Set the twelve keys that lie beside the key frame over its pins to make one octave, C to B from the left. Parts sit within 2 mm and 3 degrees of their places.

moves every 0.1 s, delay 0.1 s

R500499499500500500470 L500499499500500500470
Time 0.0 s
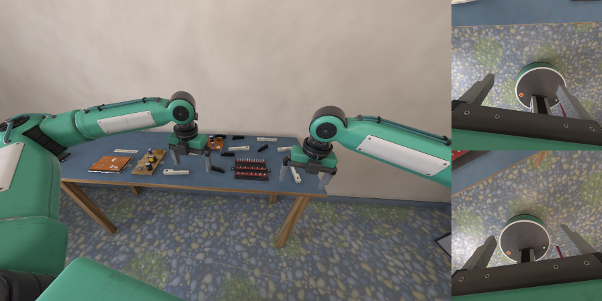C538 R565599334500600500596500471110e639556281 L473594351500600501596500471110e383551331

R502502497 L499503501
R506508493 L496509505
R512516488 L491517510
R517523483 L487526515500499500500
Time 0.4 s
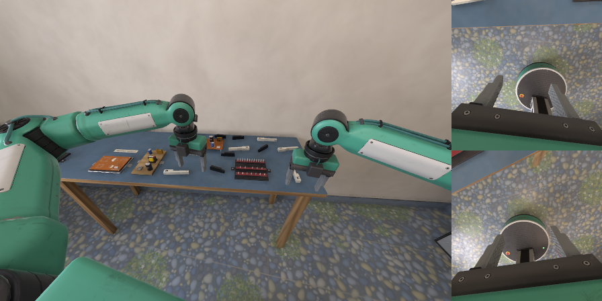C538 R567601332500600500596500471080e640557280 L472597353500600501596500471080e382553331

R522530478 L484535520500498500500
R526535475 L482539523500498500500
R528538474 L480542525500498500500
R528538474 L480543525e496513496
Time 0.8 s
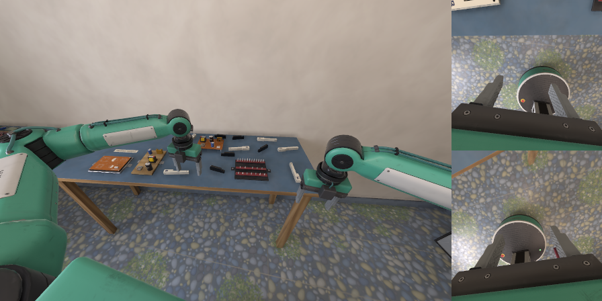C538 R577615323500600500596500471080e648564269 L464613362500600500597500474080e378559328

R525535475 L481540524501498500500e497510497
R522530478501500500500e513508469 L483534521
R517522483 L487525515
R511514489 L491517510
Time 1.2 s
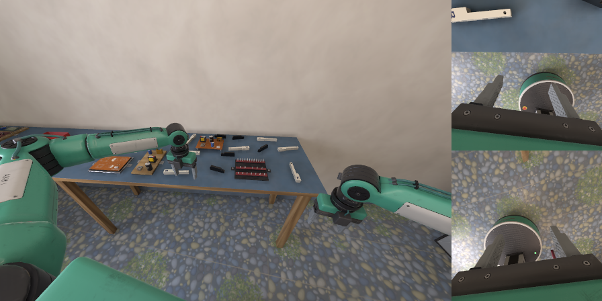C538 R587630313500600500596500471080e656570253 L456630373500600500597500476080e376564326

R506508493 L495510505
R502503497
hold
hold
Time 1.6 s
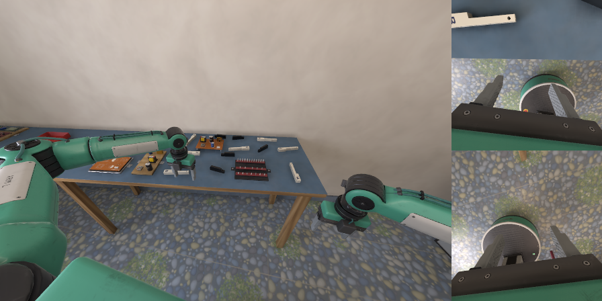C538 R589634311500600500596500471080e657571248 L455634375500600500597500476080e376566326

hold
hold
hold
R500498499 L500498499
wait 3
B502499501
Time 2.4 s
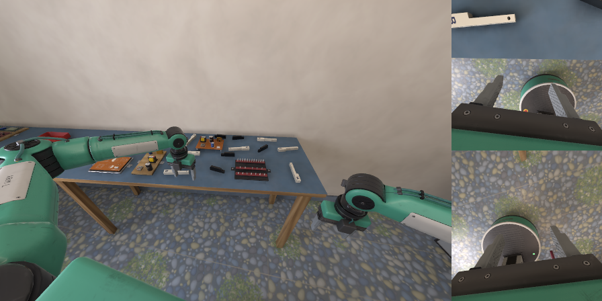C538 R589633311500600500596500471080e657571249 L455633375500600500597500476080e376566326

B509498503
L501499499 B518497506
B526495509
B534493512
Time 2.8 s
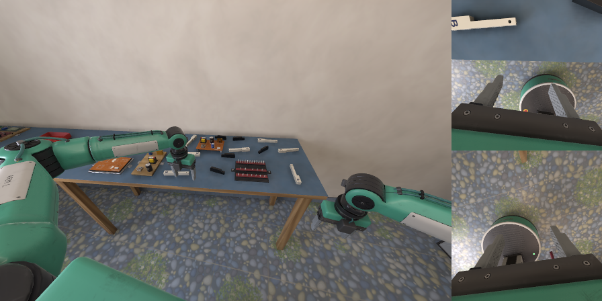C537 R590633311500600501596500471080e658571250 L455633376500600501597500476080e376566327

B541492515
B547491517
B551490518
B556489519
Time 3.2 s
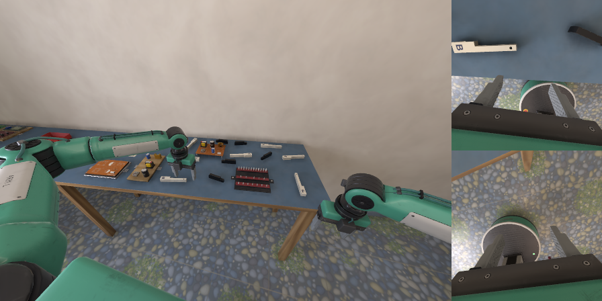C538 R589633311500600500596500471080e657571249 L455633375500600500597500476080e376566327

B558489520
B559489521
B558489521
B556489520
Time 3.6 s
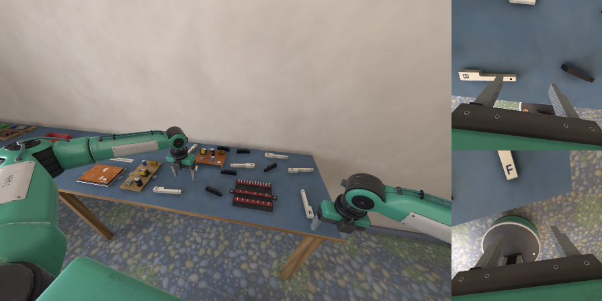C538 R589633311500600500596500471080e657571249 L455633375500600500597500476080e376566326

B553490519
B549491518
B544491516
B538492513
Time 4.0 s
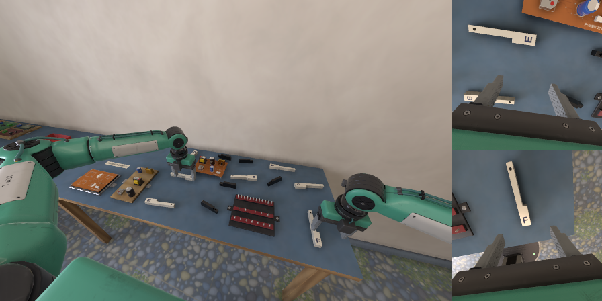C538 R589633310500600500596500471080e657571248 L455633375500600500597500476080e375566326

B530494510
B522496508
B513497505
hold
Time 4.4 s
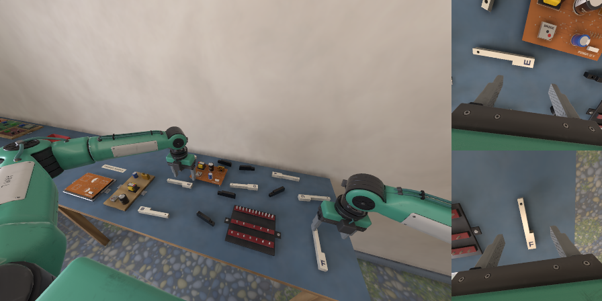C538 R589634310500600500596500471080e657571248 L455633374500600500597500476080e375566325

hold
hold
hold
hold
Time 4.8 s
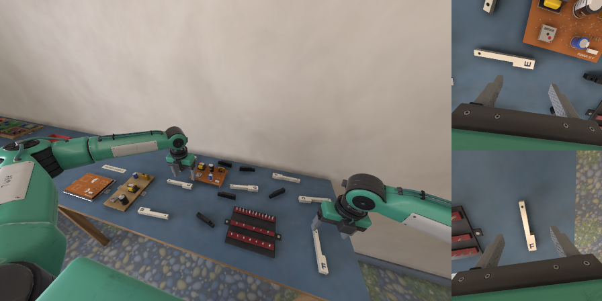C538 R589633311500600501596500471080e657571249 L455633375500600500597500476080e376566326

hold
hold
R500500498 L500500499
R499505498 L499504499
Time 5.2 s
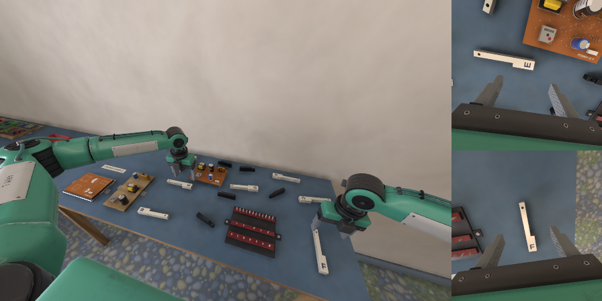C538 R589633311500600500596500471080e657571249 L455633375500600500597500476080e376566326

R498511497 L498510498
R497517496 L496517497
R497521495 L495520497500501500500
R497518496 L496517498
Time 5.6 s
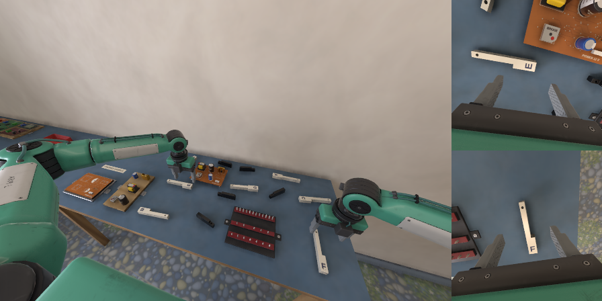C538 R588638310500600500596500471080e657573249 L454638374500600500597500476080e376567326

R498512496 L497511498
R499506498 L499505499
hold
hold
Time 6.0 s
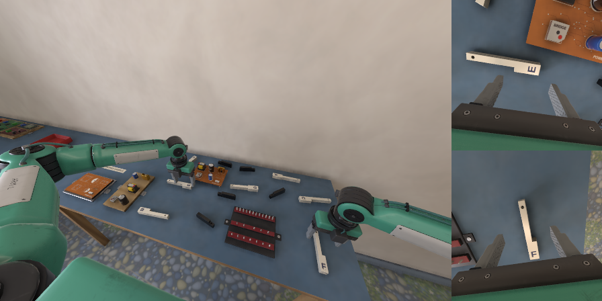C538 R588644309500600500596500471080e657576249 L453643374500600500597500475080e375569325

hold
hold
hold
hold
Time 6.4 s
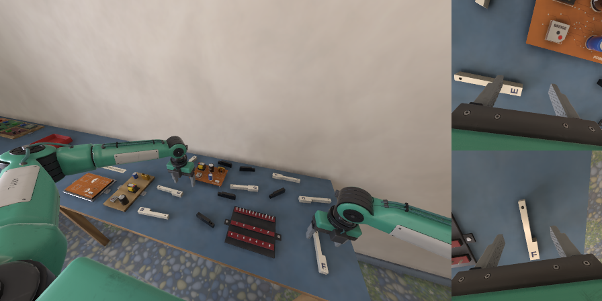C538 R588644309500600500596500471080e657576249 L453644374500600500597500475080e375569325

R500506499500501500460 L495503495500500500488
R500513499500501500460 L491509492
R500518499500500500460 L491517493
R500520499 L495521496
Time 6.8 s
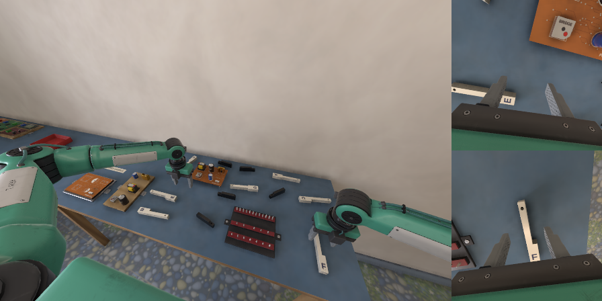C538 R588647309500600500596500470049e656578249 L451646373500600500597500475068e374570324

R500518500 L498519497
R500512500500500500494 L500512499500501500493
R500506499 L500506499
R500501499500501500476 L500501499500500500460
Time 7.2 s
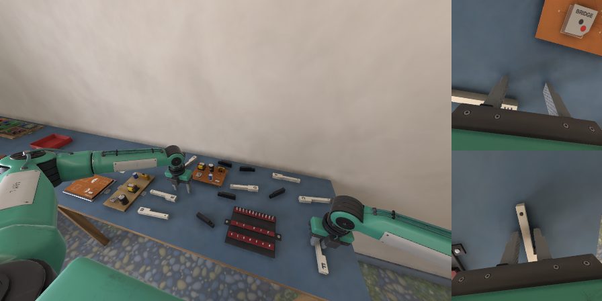C538 R588655309500600500596500471024e655581249 L449654372500600500597500474061e374573323

R500499499 L500499499501500500460
L500499499501500500460
L500499499
hold
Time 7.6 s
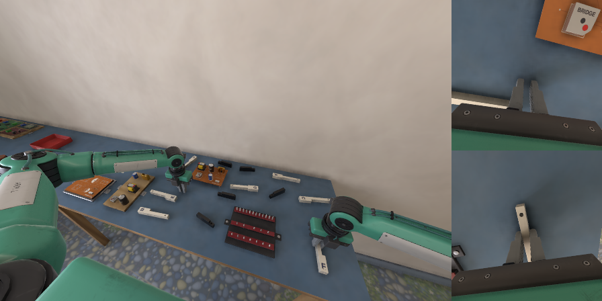C538 R588655309500600500595500470012e655581249 L449654372500600500597500474001e374573323

hold
R500498499 L500498499
R500492499e501495501 L500492499
R500484499e502490501 L500483499e500492501
R500473499 L500472499e497488499
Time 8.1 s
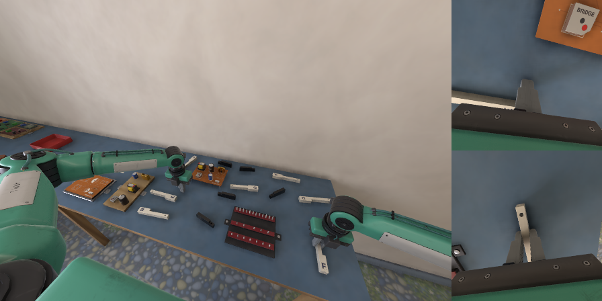C538 R588654309500600500595500470011e656580249 L449653372500600500597500474000e373573323

R497464499 L501464497500501500500e498489499
R486462503500499500500 L509465490499509500500e500491501
R472466508 L519470483500518500500e504492505
R460477512 L526481478500526500500e508494509
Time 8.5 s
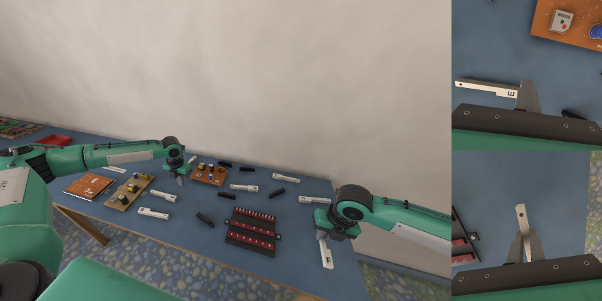C538 R585640310500600500595500470011e656575252 L451640370500600500595500469000e372568323

R452487514 L528489475500531500500
R449495515 L529494474500533500500
R448498515 L530496472500533500500
R449499514e464505545 L530498472499532500500
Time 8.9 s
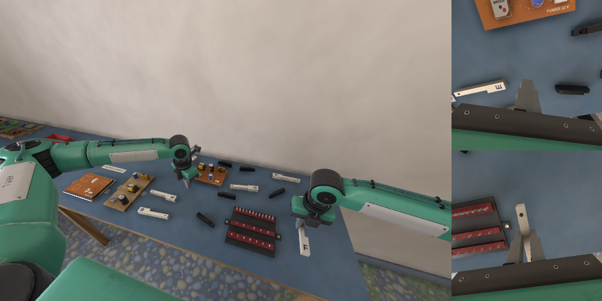C538 R565634316500600500596499471011e646575271 L463634360500600501572501431000e376566326

R450500514501499500500e462503542 L530499473499532500500
R450501514e461505538 L528499474500530500500
R451504514e459507534 L526499476500526500500
R457508512e463509527 L520499481500516499500
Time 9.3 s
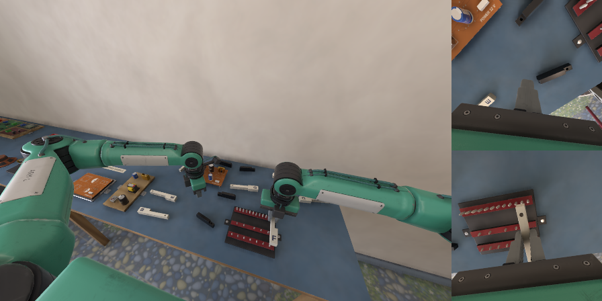C538 R543634323501600500596499471011e629577290 L476633348500600500531500405000e385567333

R467512509500499501500e470509519 L514499487500506499500
R481513505 L507499493500502500500
R493512501
R499507499
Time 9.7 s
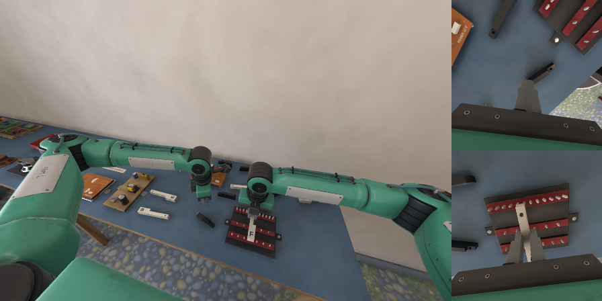C538 R528639328500600500596499472011e616580299 L483633342500600500516500401000e391567336

hold
hold
R504505500500501500500
R507510500
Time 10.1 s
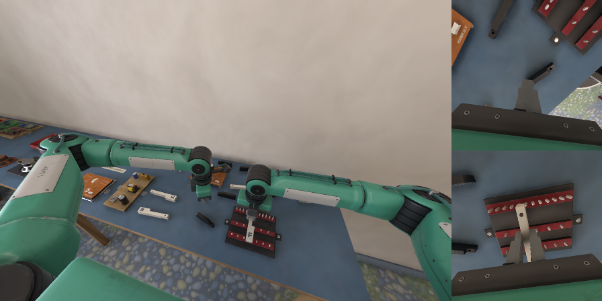C538 R528641328500600500596500472011e615582299 L483633342500600500516500401000e390567337

R506511500
R503509500
R501508499501501500500
R500508499
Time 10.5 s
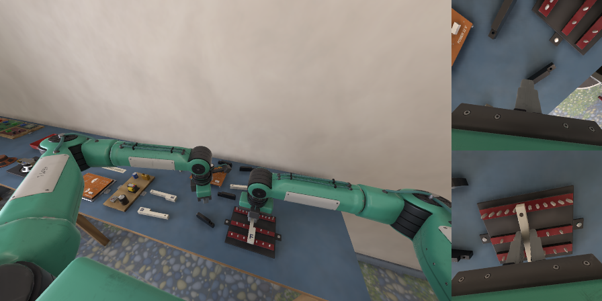C538 R530646328500600500596500471011e616584298 L482633342500600500516500401000e390567336

R501508499
R501508499
R501508499
R501507499
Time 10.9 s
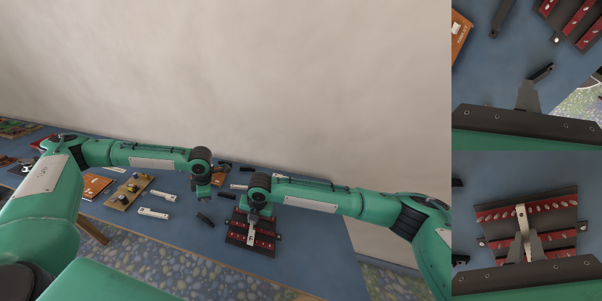C538 R530650328500600501596500471011e616586297 L483633342500600500516500401000e390567336

hold
hold
R500500499500500500500
hold
R500500499500500500510 L500499499500499500540
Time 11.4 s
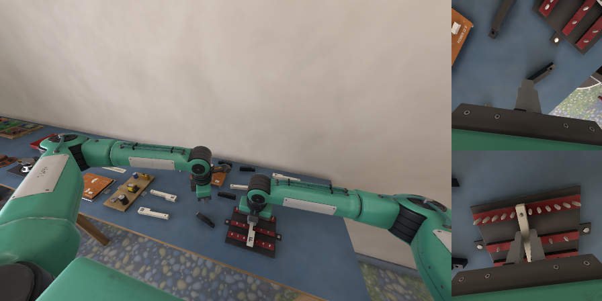C538 R530652328500600501596500471011e616587297 L483633342500600500516500401000e390567337

R501500499500500500505 L494500501500498500540
R501498499 L486500503500495500540
R500491499 L476500506500486500540
R500483499 L467500509500477500532e473495480
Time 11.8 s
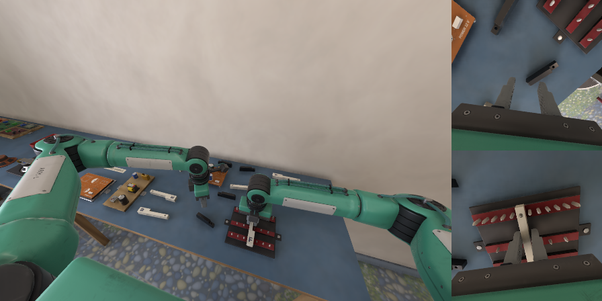C538 R530652328500600500596500471016e616587297 L479634343500600500520500402047e387567334

R500473499500497500500 L462500510500471500500
R499466502500493500500 L461500511500469500500
R498471512500483500500 L459501512500468501500
R496482522500472500540e491481510 L460502512500468501500
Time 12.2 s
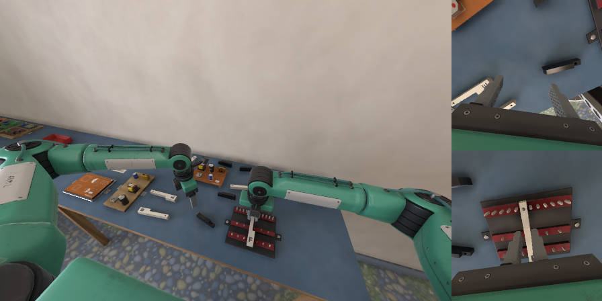C538 R530641329500600500597500476016e616582299 L463634348501600500558500418079e374566324

R496489528500468500540 L461504511500468501500
R495493529500467500540 L461506511500469500500
R495496529500467500535 L465511509500474500500
R495497529500466500500 L472515507501481501500
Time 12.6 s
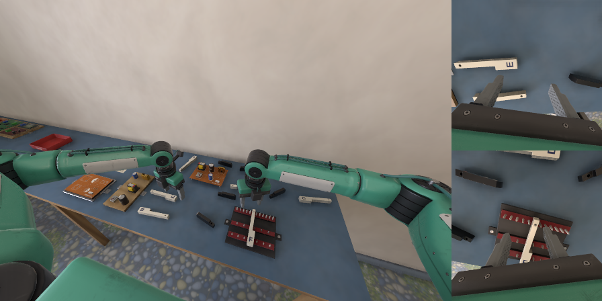C538 R528635340500600500598500521064e612575303 L445636354500600500589499455079e363566312

R495498530501466500500 L484515504501490501500
R496499530501467500500 L495513501
R495500529501466500500e481495509 L500507500500500500500
R495501529501466500500e480494509
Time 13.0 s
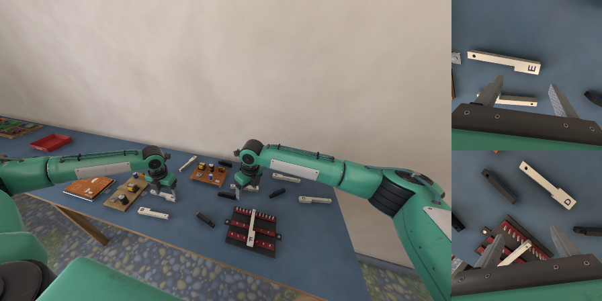C538 R526635354500600500575500566080e605574307 L437643356500600500596500473079e361567307

R495502530501466500500
R495504529501467500500
R495509527501472500500
R496514524501477500500
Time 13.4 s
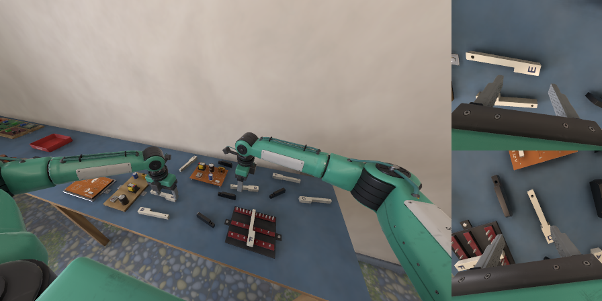C538 R523636368500600500533500595080e595573310 L437644356500600500596500472079e361567307

R498515515501487500500
R500513505
R501507500
R501502499500500500500
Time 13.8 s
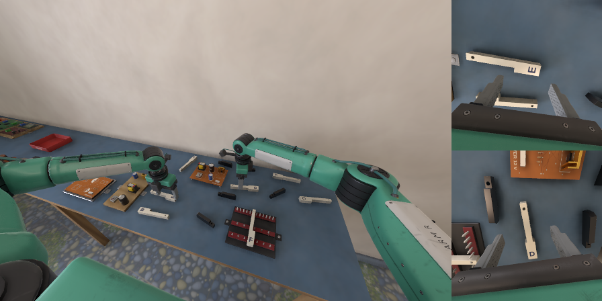C538 R522643375500600500511500599080e589576312 L437644356500600500596500472079e361567307

hold
hold
hold
hold
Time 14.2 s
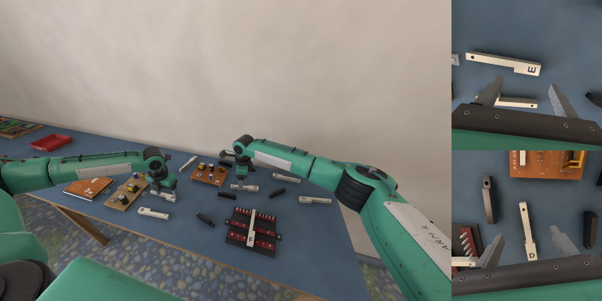C538 R522644375500600500511500599080e589577312 L437644356500600500596500472079e361567307

hold
R501498498
hold
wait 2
R503506499500501500460 L500505500500500500488
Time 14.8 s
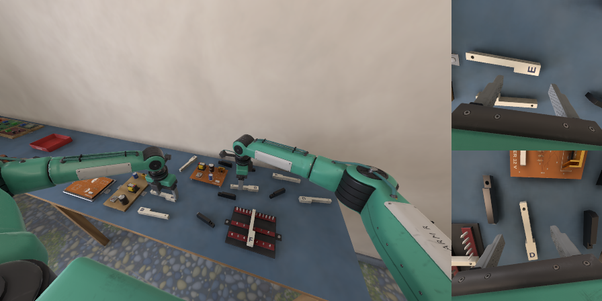C538 R522644375500600500511500599080e589576312 L437644356500600500596500472079e361567307

R504514499500501500460 L499512502
R504521499501501500460e497508500 L500517502
R502522499501501500473 L500519500
R501518499 L500516499e504503505
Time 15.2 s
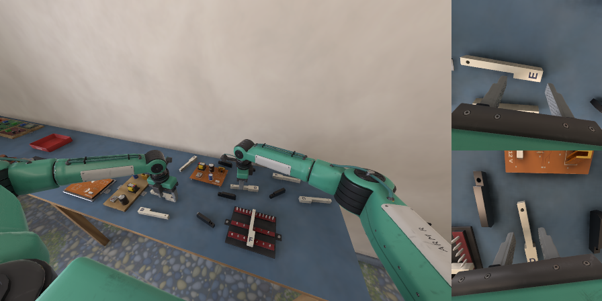C538 R523651375500600500513500599040e589579311 L437650357500600500596500472067e361569308

R501513498500500500484 L500511499501500500494e505500506
R501507499 L501505499e503500504
L501501499500500500500
hold
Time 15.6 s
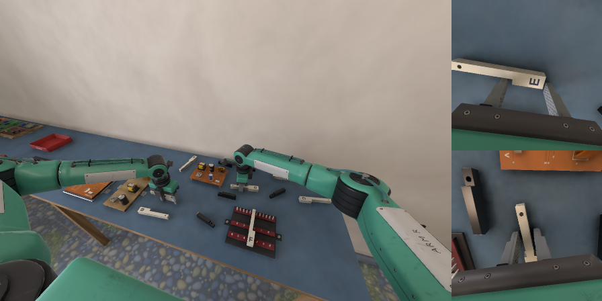C538 R523656375500600500513500599024e588582311 L437654357500600500596500472061e362569310

R501499499500500500476 L500499499500500500460
R501499499 L501499499500500500460
L501499499500500500490
L501499498500500500490
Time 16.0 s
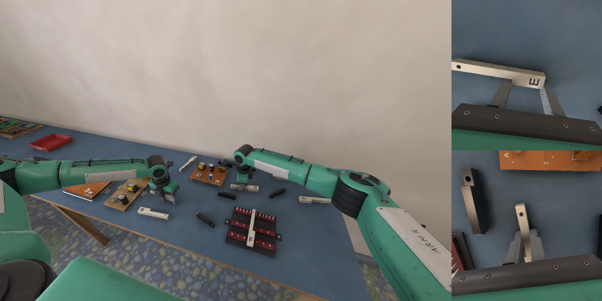C538 R523656375500600500513500599012e588582311 L437654357500600500596500472049e363569310

R500498498 L500498498500500500490
R500491498 L500494499
R501483499 L501489499
R501473499 L501485499
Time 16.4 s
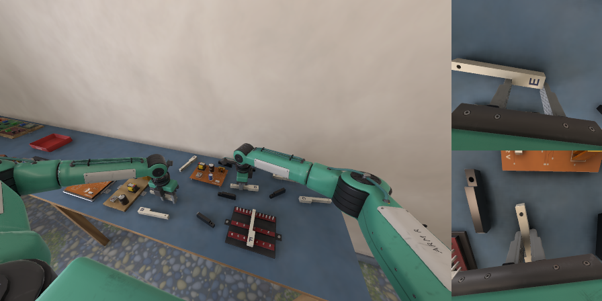C538 R523653375500600500513500599012e588581311 L437653357500600500596500472049e362569309

R501467498500501500500 L500481499
R501470499500508500500 L500477499
R502477499500517500500 L502475498500501500500
R502484500500525500500e499493501 L508474496500504500500
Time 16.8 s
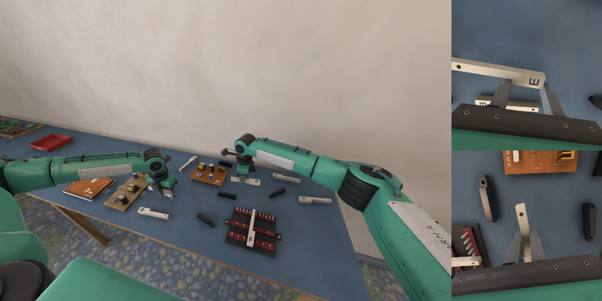C538 R524641375500600500522500598012e590576312 L437645357500600500596500472049e361567308

R504489500500530500500e501494500 L514474493500508501500
R505492500500533501500e502496500 L519479490500512500500
R506493501500533501500 L523485489500513500500
R506493502500534500500 L528491487500515500500
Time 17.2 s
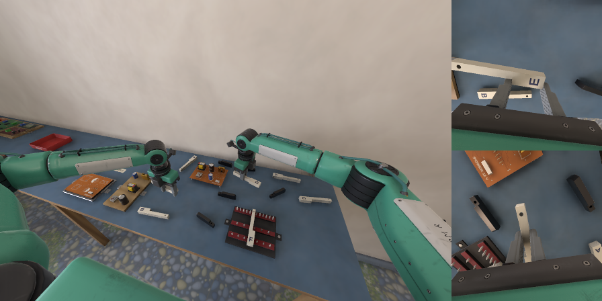C538 R525637375500600500563500578012e592573312 L443635354500600500591500459049e362565309

R507495501500533500500 L531496486500516500500
R508495501500533500500 L533499488500517500500e520501524
R508495501500533500500 L534499490500517500500e521499525
R507497502500533500500 L534499490500517500500
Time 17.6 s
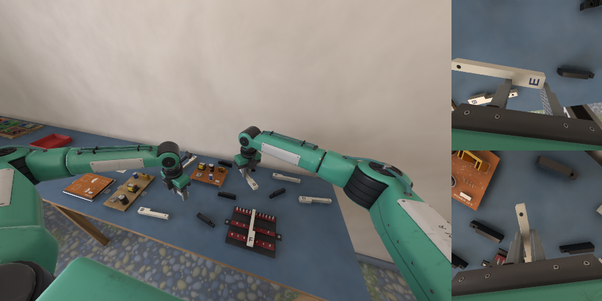C538 R528635377500600500593500537012e593573311 L457634349500600500578500438049e369566318

R507497502500533501500 L534499490500517500500
R508497502500534501500e502500499 L534499490500517499500
R509498501500533500500e502499499 L533499489500517499500
R509498502500533500500e501499500 L533499488500517500500
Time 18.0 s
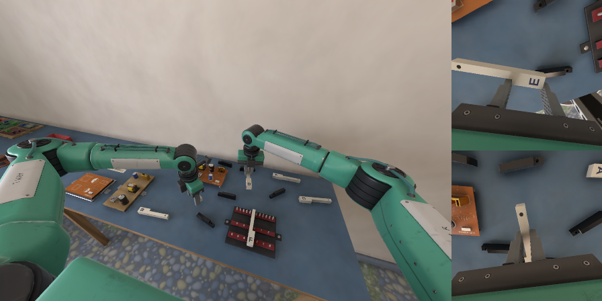C538 R531634378500600500599500486012e594573310 L472634345500600500560500420049e379567328

R508498502500534500500e501502499 L533499486500517500500
R509498502501533500500e502503499 L532499485500517500500
R509498502501532500500e502503499 L531499484500517500500
R510499502500526501500e501503500 L531499484500517499500
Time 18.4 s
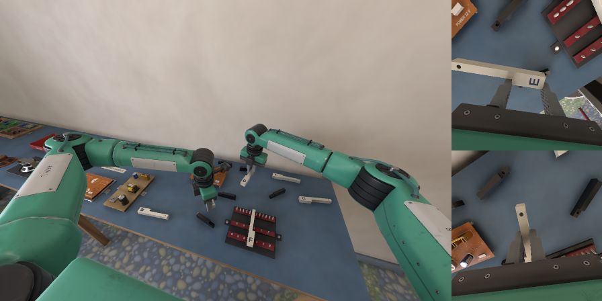C538 R535634379500600501580500440012e596573310 L486634339500600500536500407049e392567337

R510499503500519500500e501501499 L530499483500517499500
R506499501500510500500 L529499481500517500500
R502499499 L529499479500517500500
L528499478500517500500
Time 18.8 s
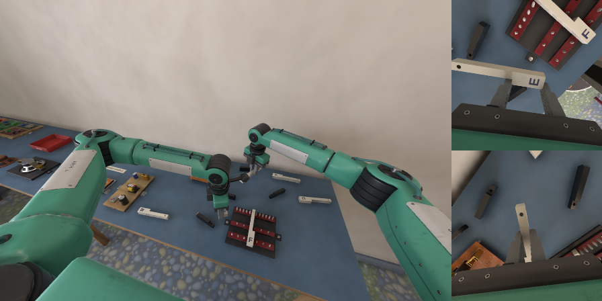C538 R538634381500600500563500423012e597574309 L499634331500600500511500401049e406569344

R501499499500500500500 L527499478500517500500
L527499477500517499500
L526500477500516499500
L520505481500512500500
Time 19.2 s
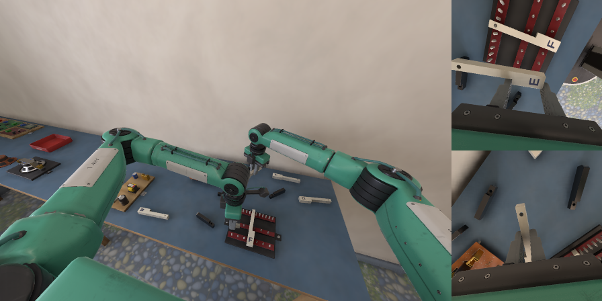C538 R538634381500600500563500422012e597574309 L511634322500600500484500401049e421570349

L514510485500508500500e521504503
L510511489500506500500
L507510492501504500500
L504510495
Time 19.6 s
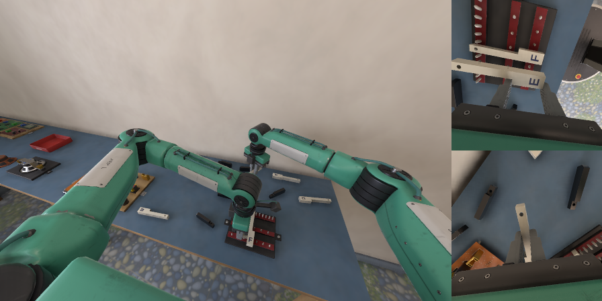C538 R538634381500600500563500423012e597574309 L517638316500600500472500404049e431572351

L501509498
hold
hold
L500499499
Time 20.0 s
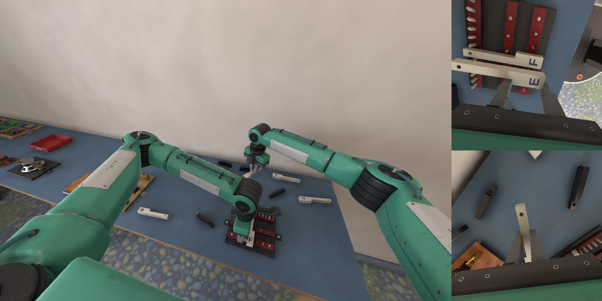C538 R538634381500600500563500423012e597574309 L517641316500600500472500404049e433574350

hold
L500500499
L499504501500501500500
L498508502499501499500
L499508501
L499507500
